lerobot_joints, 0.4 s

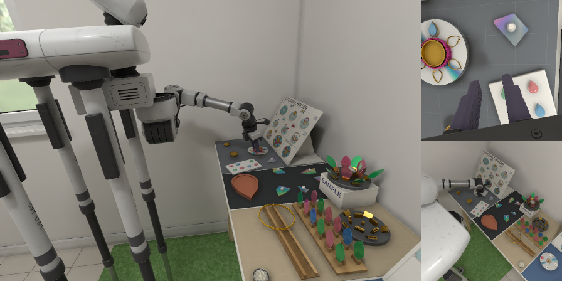R joints -85 99 102 118 105 67 -40, 683 235 78, 28 14 -95, 8 -99 -13, 27. Torso joints 674. Base. Camera 299 -702 546, 14 91 -38, 98 -19 -9
{"j1.pos": -85.3, "j2.pos": 98.6, "j3.pos": 101.9, "j4.pos": 117.7, "j5.pos": 104.7, "j6.pos": 66.6, "j7.pos": -39.9, "grip.pos": 25, "t1.pos": 673.7, "forward.pos": 0.0, "left.pos": 0.0, "turn_left.pos": 0.0}

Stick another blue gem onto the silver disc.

{"j1.pos": -83.2, "j2.pos": 97.4, "j3.pos": 102.6, "j4.pos": 119.6, "j5.pos": 90.7, "j6.pos": 74.5, "j7.pos": -44.5, "grip.pos": 25, "t1.pos": 673.7, "forward.pos": -0.1, "left.pos": 0.0, "turn_left.pos": 0.0}
